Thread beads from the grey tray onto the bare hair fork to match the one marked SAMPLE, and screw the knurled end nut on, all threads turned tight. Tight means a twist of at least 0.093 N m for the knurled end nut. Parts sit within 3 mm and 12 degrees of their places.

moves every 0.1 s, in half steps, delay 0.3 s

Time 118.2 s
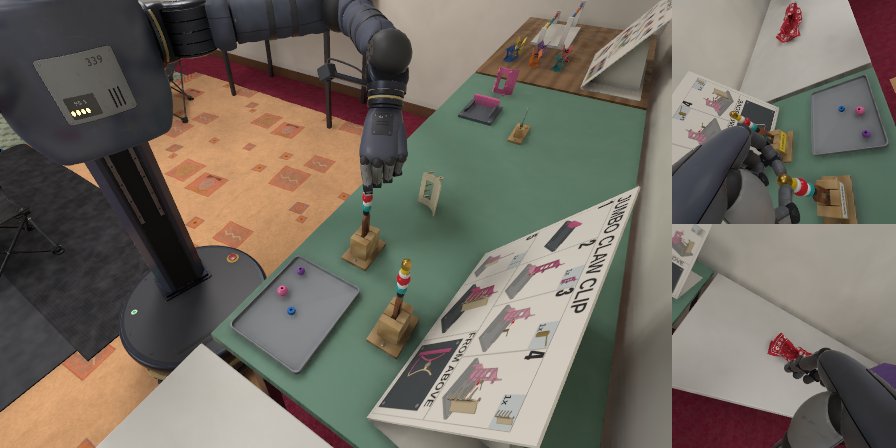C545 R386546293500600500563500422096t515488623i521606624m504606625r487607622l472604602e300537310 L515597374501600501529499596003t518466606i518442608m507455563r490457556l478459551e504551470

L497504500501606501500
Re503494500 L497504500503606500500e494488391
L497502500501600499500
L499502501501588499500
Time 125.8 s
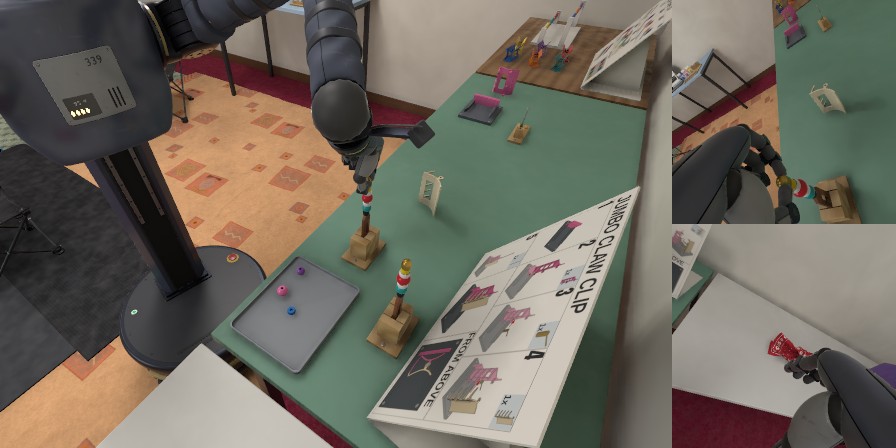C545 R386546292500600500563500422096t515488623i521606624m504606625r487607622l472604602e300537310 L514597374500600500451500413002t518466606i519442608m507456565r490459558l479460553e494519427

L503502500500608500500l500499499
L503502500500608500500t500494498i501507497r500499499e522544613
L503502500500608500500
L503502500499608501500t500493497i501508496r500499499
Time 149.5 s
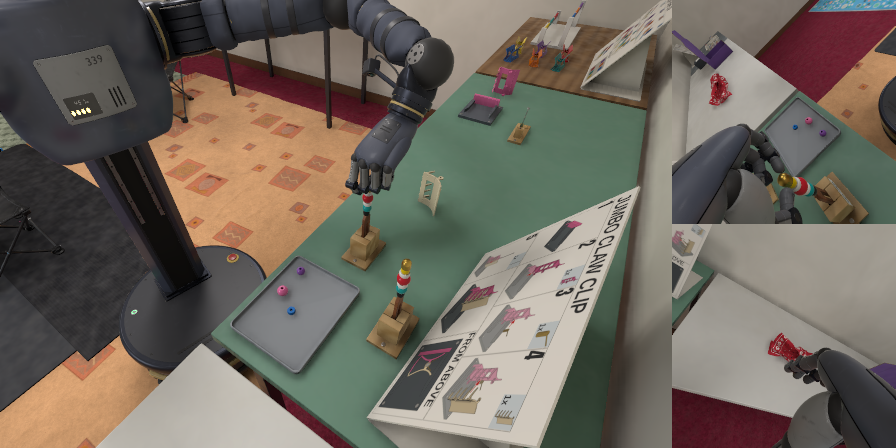C545 R387546292500600500563500422096t515488623i521606624m504606625r487607622l472604602e300537310 L515597373500600501556499583009t518470606i518436608m506456574r490459565l479461559e504544464

L499502501499420499500
L499502501499422499500
L499500501499424499500e497496508
L501502501500422500500e503512494
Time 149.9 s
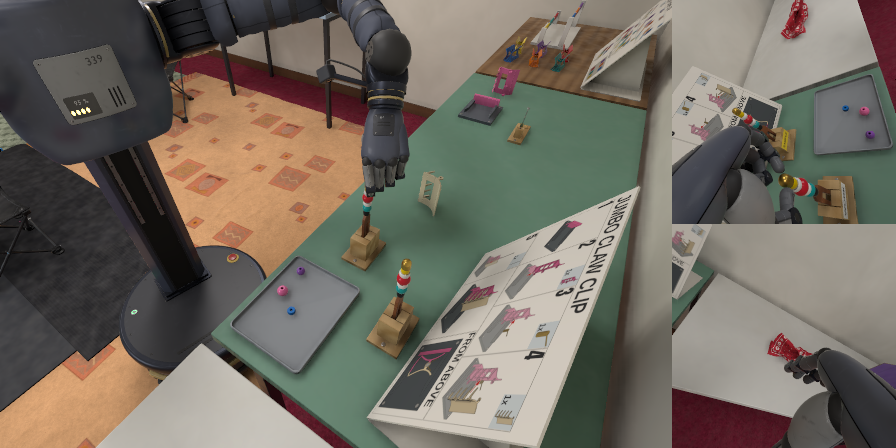C545 R386546293500600500563500422096t515488623i521606624m504606625r487607622l472604602e300537310 L516597374500600501494499600009t518470606i518436608m506456574r490460566l479461559e502540475

L501502501500416500500e508518479
L501502501500410500500
L499502501500400500500
L497502500500394500500
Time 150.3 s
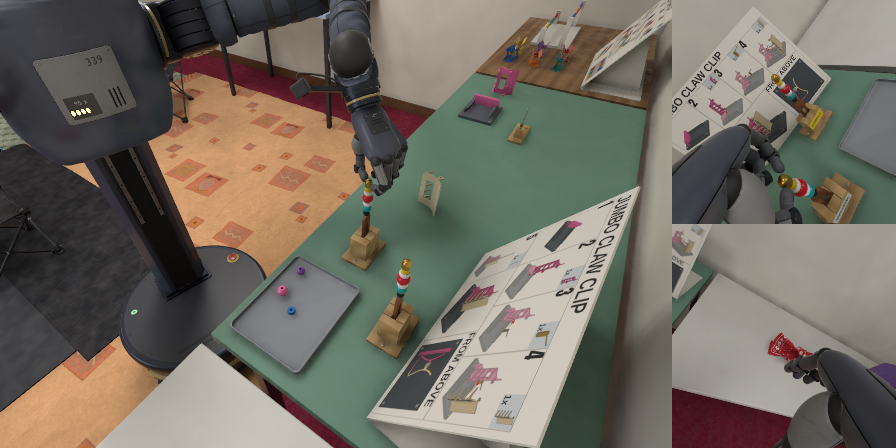C545 R386546293500600500563500422096t515488623i521606624m504606625r487607622l472604602e300537310 L516597374500600500441500581009t518470606i518436608m506456574r490460566l479461559e502542474

L497502500501390499500
L499502501501390499500e500470394
L497502500501390499500
L497502500503390500500e487476398
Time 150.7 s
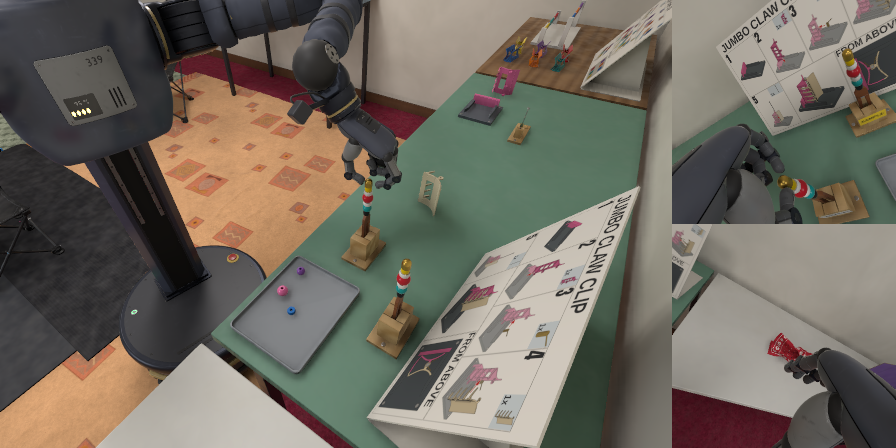C545 R386546293500600500563500422096t515488623i521606624m504606625r487607622l472604602e300537310 L515597374500600499402500518009t518470606i518436608m506456574r490460566l479461559e504539459

L494504500503390503500e478466403
L496502498501390501500e471460410
L497502500503390500500e469466420
L497500500501394501500e474482434
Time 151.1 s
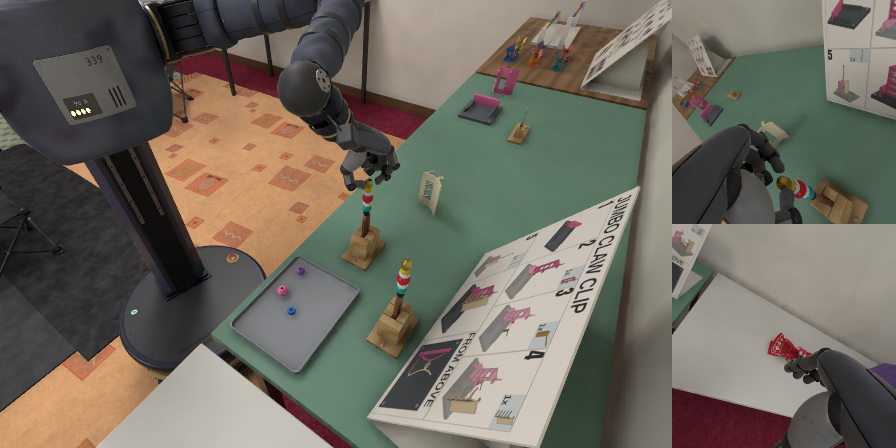C545 R386546292500600500563500422096t515488623i521606624m504606625r487607622l472604602e300537310 L515597374500600499419500442009t518470606i518436608m506456574r490460566l479461559e502534438

L499500499500408500500e479490451
L499502499500426500500e482490462
L499502499501444501500e472466464
L499502499500462500500e465450465
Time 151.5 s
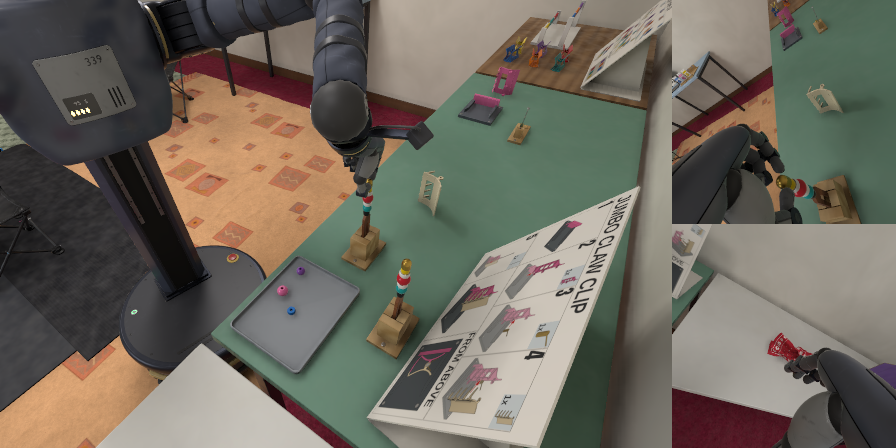C545 R386546292500600500563500422096t515488623i521606624m504606625r487607622l472604602e300537310 L514597374500600500481500402009t518470606i518436608m506456574r490460566l479461559e497530424

L500500500499480499500
L500500500e489484494
hold
hold
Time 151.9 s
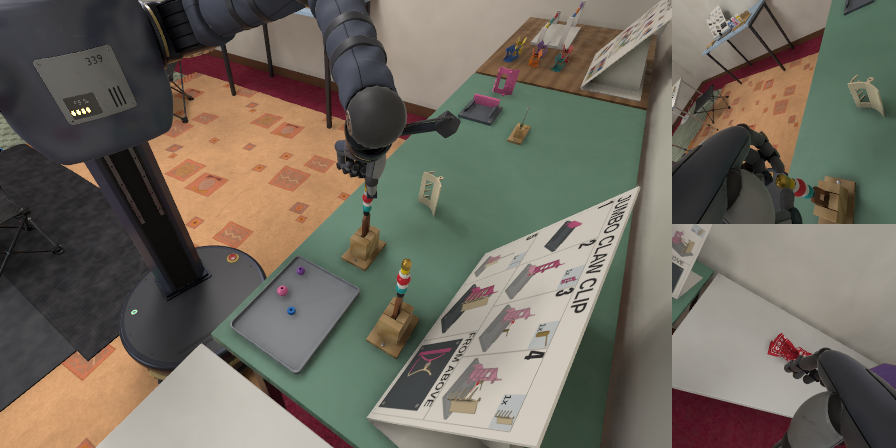C545 R386546292500600500563500422096t515488623i521606624m504606625r487607622l472604602e300537310 L514597374501600500512500401009t518470606i518436608m506456574r490460566l479461559e491524417

Lt500495501i501505500
hold
Lt500496500i501505500
Lt500498500i501505500
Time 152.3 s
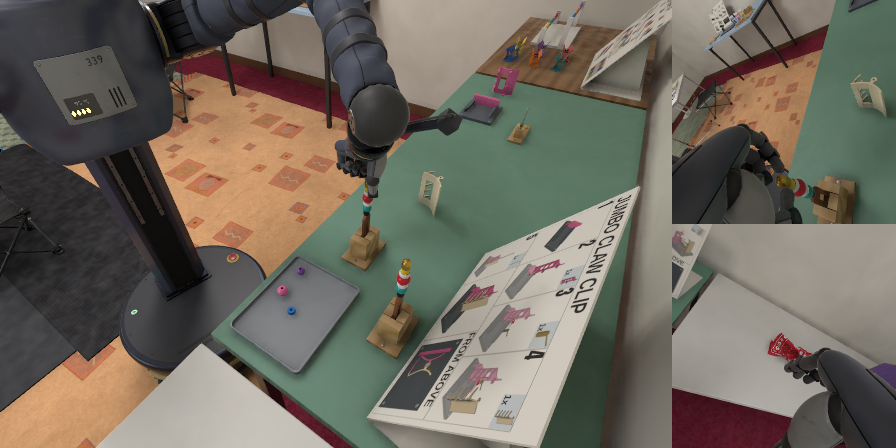C545 R387546292500600500563500422096t515488623i521606624m504606625r487607622l472604602e300537310 L514597374501600500512500401008t518469606i518437608m506456574r490460566l479461559e491523417

Lt500501498i500502498
Lt500498498i500504497m500500498r500500498l500500498
Lt501495496i501506496m500500497r500500497
Li501505497m500500497l501500497
L500502500500504500500t500493498i501506498m500500497r500500497
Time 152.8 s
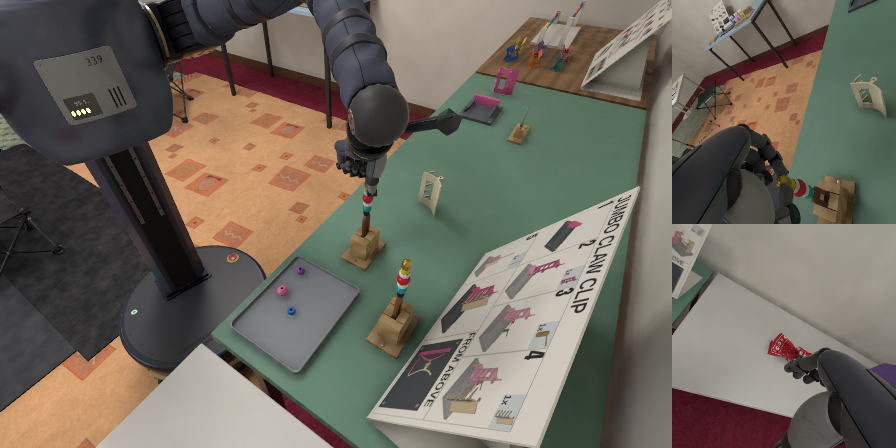C545 R386546292500600500563500422096t515488623i521606624m504606625r487607622l472604602e300537310 L514597374501600500512500401003t518467606i518442607m507456574r490460565l479461559e491523417

L500502500500518500500m500500497r500500497l501499498
L500502500500536500500t500495498i501505498m500500497l500500498
L500502503500554500500t500498499i501503499m500500497r500500497l500500498
L500504503500572500500m500500497r500499497l500500498e507482531
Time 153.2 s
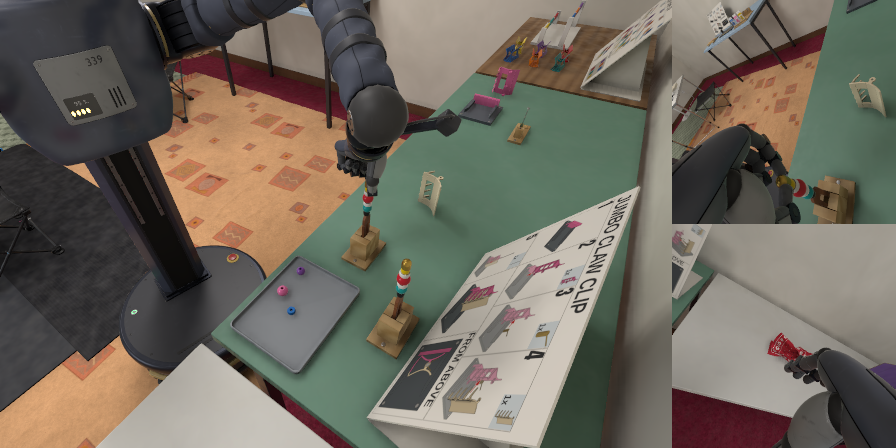C545 R387546292500600500563500422096t515488623i521606624m504606625r487607622l472604602e300537310 L514597374500600500506500400002t518466606i518442608m507456570r490460562l479461556e491523417

L503504503501590501500r500499498e518490549
L503502503500602500500t500497499i500504498l500499499e526496566
L503502503500608500500i500505498m500499499r500499499l500499499e532508582
L503502500500610500500t500496498m500499498e537528593
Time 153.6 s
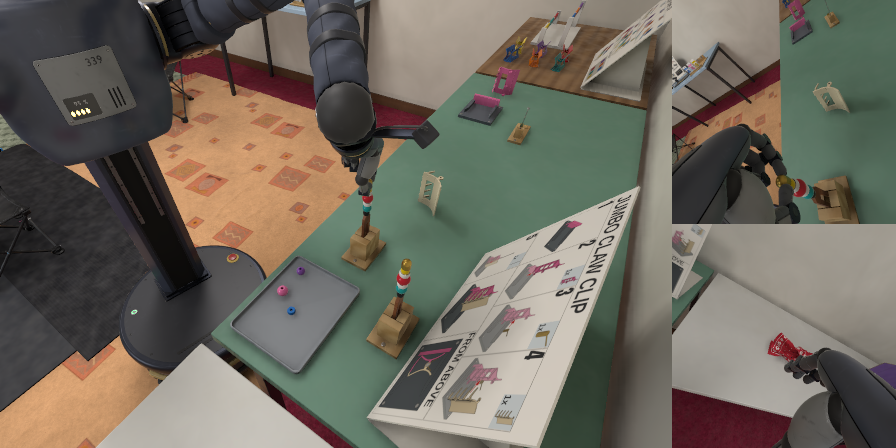C545 R386546292500600500563500422096t515488623i521606624m504606625r487607622l472604602e300537310 L514597374500600500456500410002t518466606i519441608m507456566r490459558l479460553e493520424

L504502499500608500500t500495498i501506497r500499498l500499499e537540605
L503502500499608499500t500494497m500500498l500499499
L503504500499608501500i502507496r499499499l500499499e520542613
L503502500500608500500r499499499
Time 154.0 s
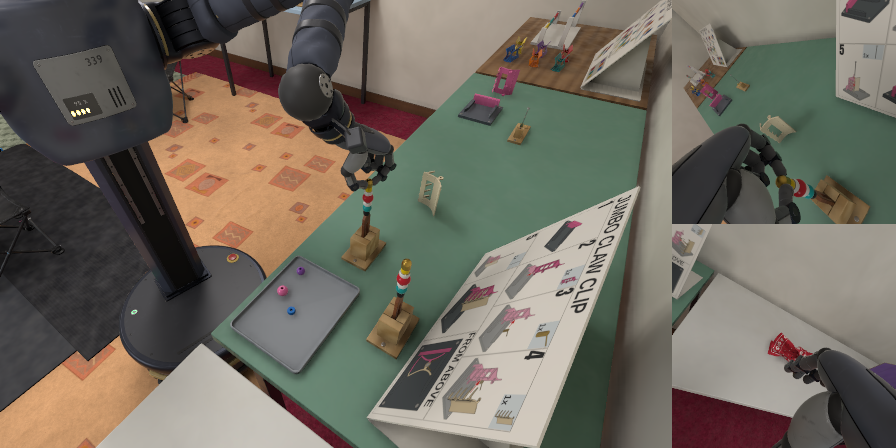C545 R386546292500600500563500422096t515488623i521606624m504606625r487607622l472604602e300537310 L515597374500600501405500469003t518466606i518442608m507455564r490458557l478459552e500525442

L504502502500608500500t500493497i502508496l500500499
L504502499499606501500i501508496
L503502497499596501500e492522570
L503502497499588501500
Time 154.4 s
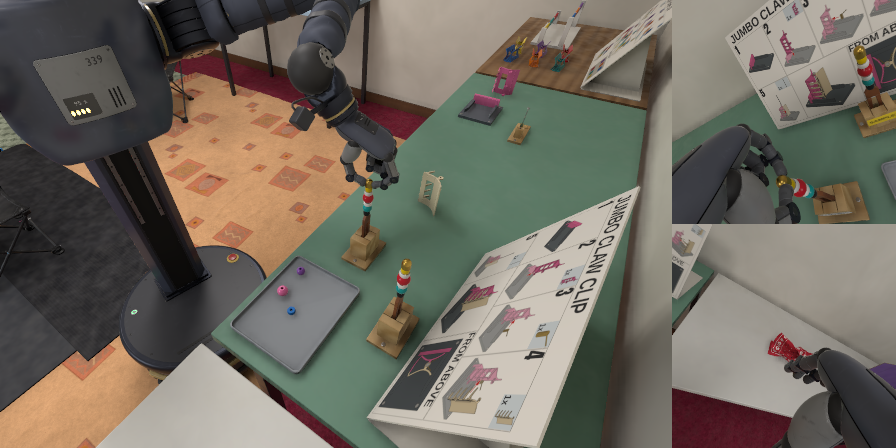C545 R386546293500600500563500422096t515488623i521606624m504606625r487607622l472604602e300537310 L515597374500600501412500547003t518466606i519442608m507455563r490457556l478458551e503534465

L503502497499582501500
L503504497499576501500
L501504499499574501500
L501502499500576503500
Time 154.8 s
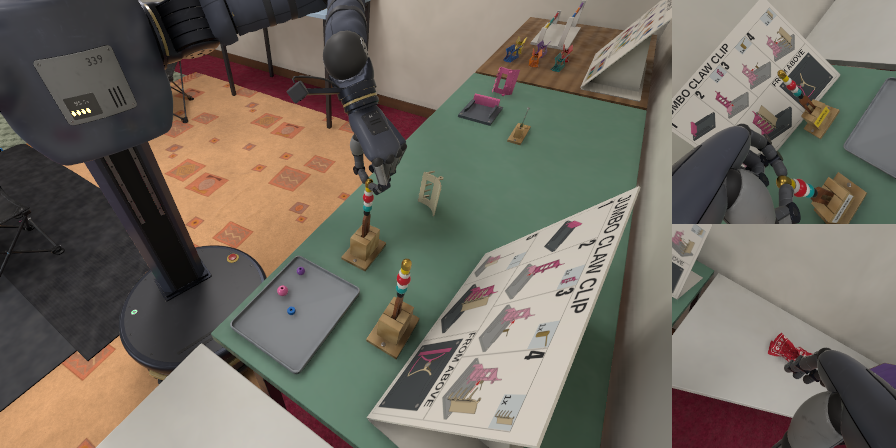C545 R386546292500600500563500422096t515488623i521606624m504606625r487607622l472604602e300537310 L515597374501600501460499592002t518466606i519442608m507455563r490457556l478458551e501539475

L500502497500580503500
L500504497500582500500
L499504499500592500500
L499504499500604500500e513504417
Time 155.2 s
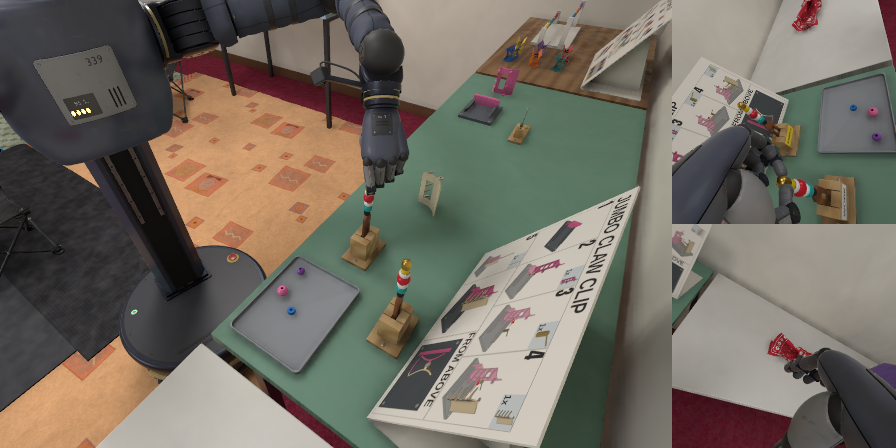C545 R386546293500600500563500422096t515488623i521606624m504606625r487607622l472604602e300537310 L516597373500600501515499599002t518466606i519442608m507455563r490457556l478458551e503542473

L497504497500610500500
L497502497500610500500
L497502500503610500500e496502387
L497502500503608500500
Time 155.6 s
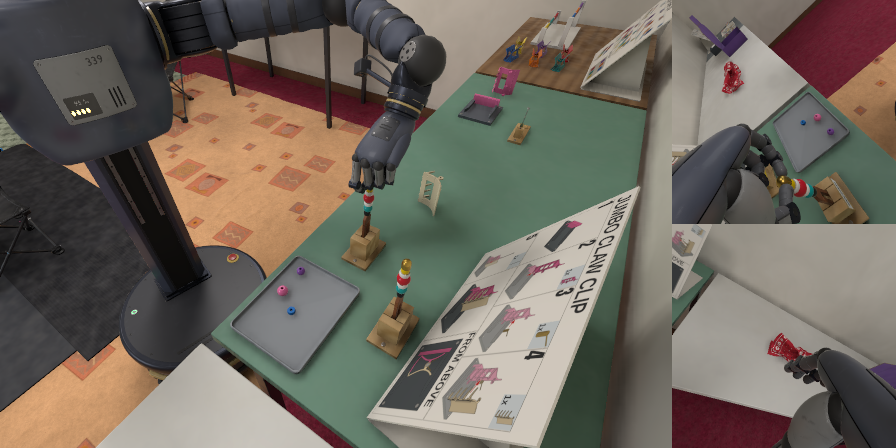C545 R387546293500600500563500422096t515488623i521606624m504606625r487607622l472604602e300537310 L515597373501600499577500564002t518466606i519442608m507455563r490457556l478458551e505544458

L497502500501596499500
L499502501503580497500e485494424
L500502503503560497500
L501502501503544497500
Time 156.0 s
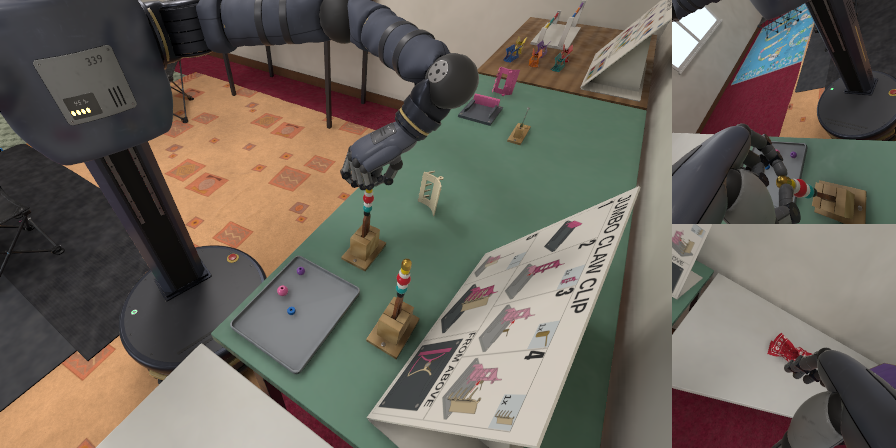C545 R386546292500600500563500422096t515488623i521606624m504606625r487607622l472604602e300537310 L514597373499600498600501493002t518466606i519442608m507455563r490457556l478458551e504546436

L501502501501524499500
L500502500501508499500
L501502501
hold
